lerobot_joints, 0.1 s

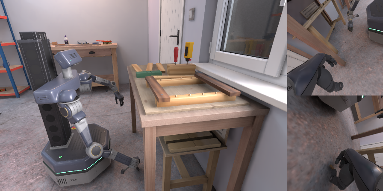R joints 32 31 -65 29 94 -52 -149, 475 -149 10, 41 12 -91, -28 96 0, 8, tips 18 31 106, 18 64 108, 7 43 74, -10 40 66, -21 39 59. L joints 96 92 -118 79 140 -57 -92, 348 480 316, 0 0 -100, -64 77 0, 61, tips 15 -9 125, 23 -84 126, 6 -84 125, -10 -40 66, -22 -39 59. Torso joints 25. Base. Camera 405 -1094 1065, 13 91 -39, 99 -15 -2
{"right_j1.pos": 32.2, "right_j2.pos": 31.0, "right_j3.pos": -64.7, "right_j4.pos": 29.3, "right_j5.pos": 94.4, "right_j6.pos": -52.4, "right_j7.pos": -149.2, "right_grip.pos": 8, "right_thumb_x.pos": 17.5, "right_thumb_y.pos": 30.6, "right_thumb_z.pos": 106.4, "right_index_x.pos": 17.9, "right_index_y.pos": 63.8, "right_index_z.pos": 107.8, "right_middle_x.pos": 6.5, "right_middle_y.pos": 43.4, "right_middle_z.pos": 73.7, "right_ring_x.pos": -9.7, "right_ring_y.pos": 40.3, "right_ring_z.pos": 66.2, "right_little_x.pos": -21.5, "right_little_y.pos": 39.2, "right_little_z.pos": 59.3, "left_j1.pos": 96.4, "left_j2.pos": 91.6, "left_j3.pos": -118.1, "left_j4.pos": 78.9, "left_j5.pos": 140.4, "left_j6.pos": -56.7, "left_j7.pos": -92.2, "left_grip.pos": 63, "left_thumb_x.pos": 15.2, "left_thumb_y.pos": -8.9, "left_thumb_z.pos": 124.6, "left_index_x.pos": 23.2, "left_index_y.pos": -84.5, "left_index_z.pos": 125.8, "left_middle_x.pos": 6.4, "left_middle_y.pos": -84.4, "left_middle_z.pos": 125.4, "left_ring_x.pos": -9.8, "left_ring_y.pos": -40.4, "left_ring_z.pos": 66.3, "left_little_x.pos": -21.7, "left_little_y.pos": -39.5, "left_little_z.pos": 59.1, "t1.pos": 25.3, "forward.pos": 0.0, "left.pos": 0.0, "turn_left.pos": 0.0}

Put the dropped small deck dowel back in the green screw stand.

{"right_j1.pos": 30.1, "right_j2.pos": 31.3, "right_j3.pos": -63.3, "right_j4.pos": 26.6, "right_j5.pos": 95.9, "right_j6.pos": -52.2, "right_j7.pos": -151.3, "right_grip.pos": 9, "right_thumb_x.pos": 17.6, "right_thumb_y.pos": 31.1, "right_thumb_z.pos": 106.2, "right_index_x.pos": 17.3, "right_index_y.pos": 64.0, "right_index_z.pos": 107.7, "right_middle_x.pos": 6.5, "right_middle_y.pos": 43.5, "right_middle_z.pos": 73.6, "right_ring_x.pos": -9.7, "right_ring_y.pos": 40.2, "right_ring_z.pos": 65.7, "right_little_x.pos": -21.3, "right_little_y.pos": 39.3, "right_little_z.pos": 59.3, "left_j1.pos": 96.4, "left_j2.pos": 91.6, "left_j3.pos": -118.1, "left_j4.pos": 78.9, "left_j5.pos": 140.4, "left_j6.pos": -56.7, "left_j7.pos": -92.2, "left_grip.pos": 63, "left_thumb_x.pos": 15.3, "left_thumb_y.pos": -9.0, "left_thumb_z.pos": 124.6, "left_index_x.pos": 23.2, "left_index_y.pos": -84.6, "left_index_z.pos": 125.8, "left_middle_x.pos": 6.3, "left_middle_y.pos": -84.6, "left_middle_z.pos": 125.4, "left_ring_x.pos": -9.8, "left_ring_y.pos": -40.4, "left_ring_z.pos": 66.4, "left_little_x.pos": -21.5, "left_little_y.pos": -39.5, "left_little_z.pos": 59.2, "t1.pos": 25.3, "forward.pos": 0.1, "left.pos": -0.1, "turn_left.pos": 0.0}
